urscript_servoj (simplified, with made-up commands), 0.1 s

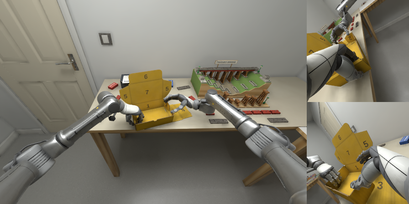R joints 45 36 -37 58 141 -54 -21, 718 -114 940, -30 91 -28, 91 36 21, 75, tips 11 6 134, 25 97 136, 6 97 135, -11 98 131. L joints 38 34 -39 101 67 -68 -23, 631 89 883, 2 -5 -100, -29 96 -6, 20, tips 16 -32 134, 24 -69 136, 6 -69 135, -12 -70 131. Torso joints 774. Base. Camera 140 -2 1480, 75 -2 -66, -2 -100 0
right: servoj([0.7925, 0.6332, -0.6433, 1.0109, 2.4557, -0.9501, -0.3747])
right: rq_move(71)
right: set_thumb([0.011, 0.006, 0.134])
right: set_index([0.025, 0.097, 0.136])
right: set_middle([0.006, 0.097, 0.135])
right: set_ring([-0.011, 0.098, 0.131])
left: servoj([0.6695, 0.5976, -0.6721, 1.7597, 1.1703, -1.1858, -0.3966])
left: rq_move(205)
left: set_thumb([0.016, -0.032, 0.134])
left: set_index([0.024, -0.069, 0.136])
left: set_middle([0.006, -0.069, 0.135])
left: set_ring([-0.012, -0.070, 0.131])
set_torso([0.774])
set_base([0.000, 0.000, 0.0000])

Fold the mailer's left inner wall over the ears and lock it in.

right: servoj([0.7909, 0.6268, -0.6384, 1.0000, 2.4547, -0.9564, -0.3865])
right: rq_move(75)
right: set_thumb([0.011, 0.007, 0.134])
right: set_index([0.025, 0.095, 0.136])
right: set_middle([0.006, 0.095, 0.135])
right: set_ring([-0.011, 0.095, 0.131])
left: servoj([0.6702, 0.5973, -0.6721, 1.7584, 1.1709, -1.1862, -0.3970])
left: rq_move(209)
left: set_thumb([0.016, -0.033, 0.134])
left: set_index([0.024, -0.068, 0.135])
left: set_middle([0.007, -0.067, 0.135])
